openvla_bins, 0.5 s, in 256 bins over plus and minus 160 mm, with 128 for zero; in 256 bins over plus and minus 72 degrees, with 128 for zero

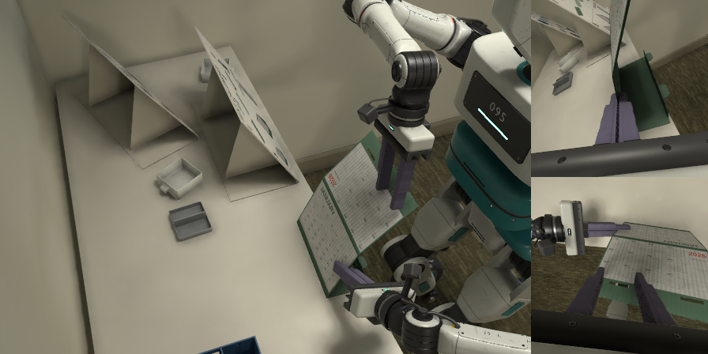R 243 32 1004, -2 81 59, -27 -57 77, 52. L 162 195 1102, -40 -27 88, 90 5 43, 1. Camera 1033, 0 -67 -74

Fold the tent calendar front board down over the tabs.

166 169 187 133 110 149 103 128 128 128 128 128 128 0
